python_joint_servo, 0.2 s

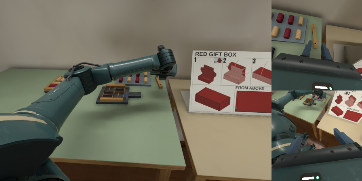R joints 36 88 30 116 -36 95 -15, 249 -283 1215, 35 70 -62, 92 -37 10, 110. L joints 81 38 -75 84 -143 80 69, 670 275 942, 67 30 -67, 41 -91 0, 32. Torso joints 302. Base. Head 34 34. Camera 102 50 1248, 68 47 -56, 57 -82 0
right.servo_j([0.621, 1.543, 0.523, 2.026, -0.635, 1.655, -0.262])
right.gripper.move(0.110)
left.servo_j([1.406, 0.664, -1.302, 1.465, -2.491, 1.403, 1.208])
left.gripper.move(0.032)
torso.move(0.302)
base.move(0.000, 0.000, 0.000)
head.move(0.601, 0.594)

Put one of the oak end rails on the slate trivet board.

left.servo_j([1.400, 0.536, -1.321, 1.245, -2.554, 1.410, 1.281])
